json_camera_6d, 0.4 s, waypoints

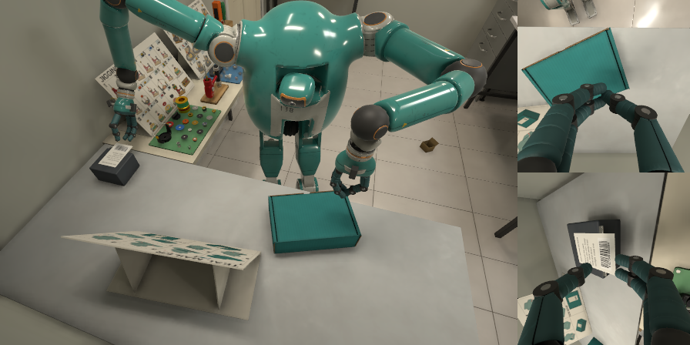R -525 -138 1036, -17 96 20, 26 -15 95, 32, tips 0 -25 145, 12 24 147, -12 24 147. L 233 50 721, 4 64 77, 93 25 -26, 0, tips 0 5 144, 12 -4 146, -12 -3 146. Base. Camera 1580, -4 -64 -77
{"right": {"position": [-0.525, -0.138, 1.036], "rotation": [-0.949, -0.218, 0.229, 0.263, -0.147, 0.953], "gripper": 0.032, "thumb": [0.000, -0.025, 0.145], "index": [0.012, 0.024, 0.147], "middle": [-0.012, 0.024, 0.147]}, "left": {"position": [0.233, 0.050, 0.721], "rotation": [0.355, -0.726, 0.589, 0.934, 0.249, -0.257], "gripper": 0.000, "thumb": [0.000, 0.005, 0.144], "index": [0.012, -0.004, 0.146], "middle": [-0.012, -0.003, 0.146]}, "base": [0.000, 0.000, 0.000]}

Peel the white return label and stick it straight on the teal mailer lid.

{"right": {"position": [-0.525, -0.132, 1.043], "rotation": [-0.950, -0.218, 0.224, 0.256, -0.130, 0.958], "gripper": 0.028, "thumb": [0.000, -0.021, 0.145], "index": [0.012, 0.021, 0.146], "middle": [-0.012, 0.021, 0.146]}, "left": {"position": [0.233, 0.050, 0.721], "rotation": [0.355, -0.726, 0.589, 0.934, 0.248, -0.257], "gripper": 0.000, "thumb": [0.000, 0.003, 0.144], "index": [0.012, -0.004, 0.146], "middle": [-0.012, -0.001, 0.145]}, "base": [0.000, 0.000, 0.000]}
